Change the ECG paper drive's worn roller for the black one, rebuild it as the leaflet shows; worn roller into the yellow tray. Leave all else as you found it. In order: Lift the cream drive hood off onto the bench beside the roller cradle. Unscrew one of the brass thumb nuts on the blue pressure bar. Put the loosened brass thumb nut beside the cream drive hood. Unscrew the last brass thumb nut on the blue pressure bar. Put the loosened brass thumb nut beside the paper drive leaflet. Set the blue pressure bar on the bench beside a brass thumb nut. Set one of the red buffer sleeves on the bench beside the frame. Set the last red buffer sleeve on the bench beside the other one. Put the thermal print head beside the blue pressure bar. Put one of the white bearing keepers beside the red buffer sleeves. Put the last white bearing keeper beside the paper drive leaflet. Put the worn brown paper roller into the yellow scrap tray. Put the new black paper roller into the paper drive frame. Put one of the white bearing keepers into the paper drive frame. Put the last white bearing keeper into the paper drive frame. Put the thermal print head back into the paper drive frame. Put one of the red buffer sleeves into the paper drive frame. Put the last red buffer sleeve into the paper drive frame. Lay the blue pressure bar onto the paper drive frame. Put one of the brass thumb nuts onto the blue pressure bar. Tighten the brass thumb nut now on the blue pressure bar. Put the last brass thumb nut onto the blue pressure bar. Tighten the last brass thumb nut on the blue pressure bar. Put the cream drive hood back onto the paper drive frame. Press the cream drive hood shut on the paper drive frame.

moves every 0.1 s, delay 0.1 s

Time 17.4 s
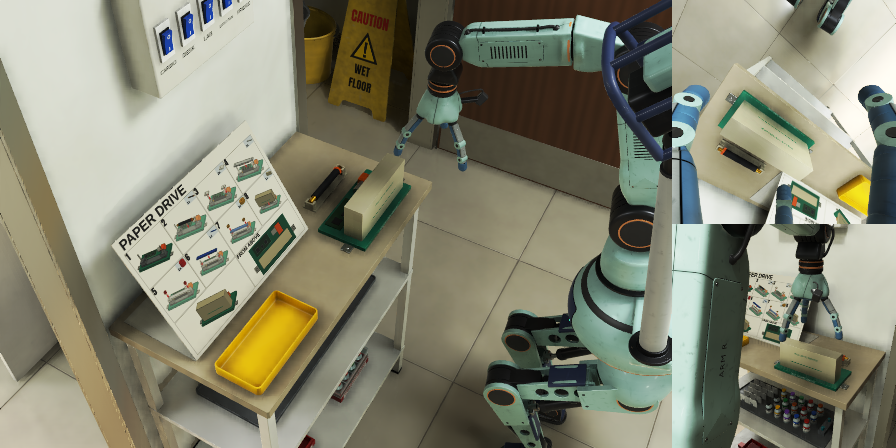C546 R557759562500600500466500406142t500418647i571541647m429541647e639686535

hold
B503502500
B511507500
B522514500
B531521500
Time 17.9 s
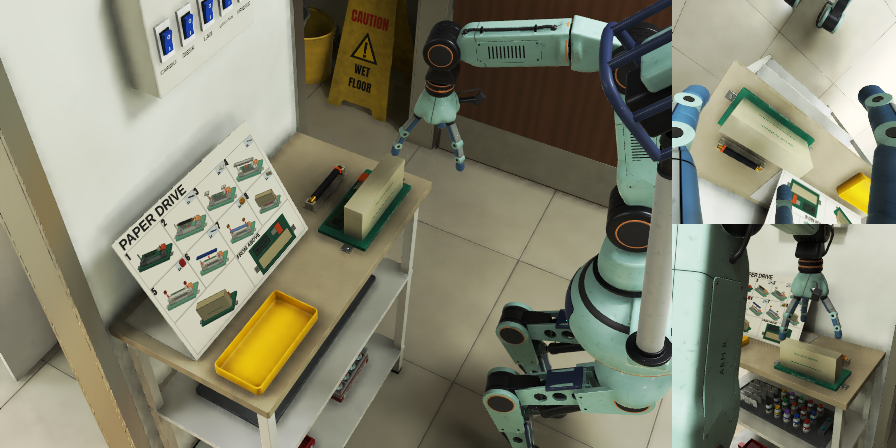C546 R554759561499600500466500406142t500418647i571541647m429541647e637686534

B539527500
B545531499
B549532499
B550533500
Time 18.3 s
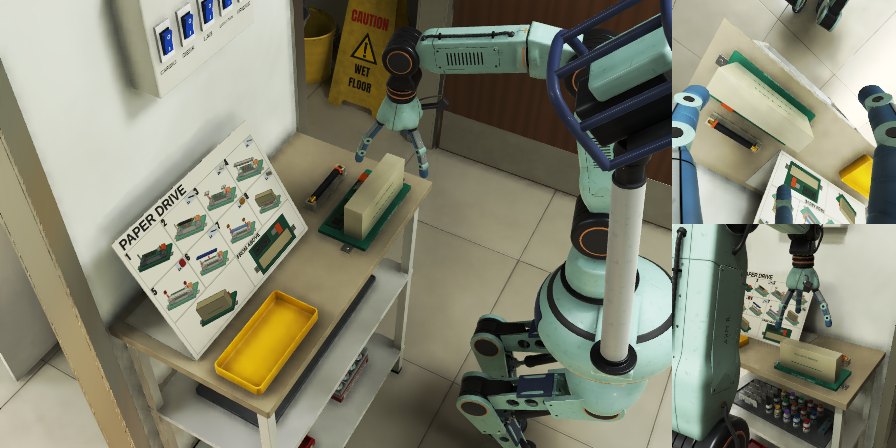C546 R533759556500600500466500406142t500418647i571541647m429541647e618686529

B546531500
B541528500
B535524500
B526518500
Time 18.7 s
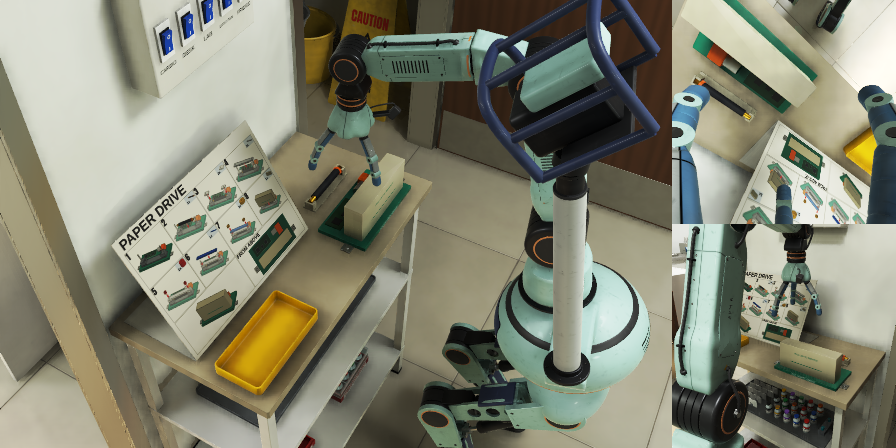C546 R509759550500600500466500406142t500418647i571541647m429541647e593686523

B517511500
B507504500
hold
hold
